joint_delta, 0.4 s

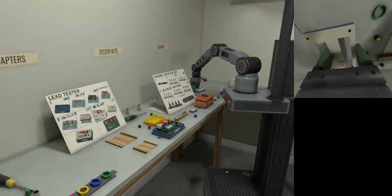R joints 61 69 58 0 53 -31, 346 -523 68, 0 0 -100, 50 87 0, 65. Torso joints 584. Base. Camera 479 1469 540, 15 -95 -28, -99 -16 -1

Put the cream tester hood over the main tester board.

R485305769501427660490
